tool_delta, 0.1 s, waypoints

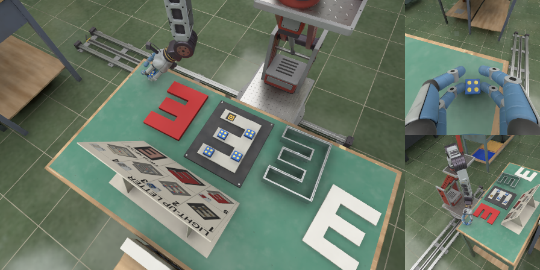R -288 764 703, -73 67 14, 19 0 98, 23, tips 18 -20 146, 18 19 146, -18 22 147, -18 -22 147. Base. Camera 801, -7 89 45, 100 7 0

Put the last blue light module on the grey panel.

R501493480498500502502t500499500i500500501m500497499r500503500
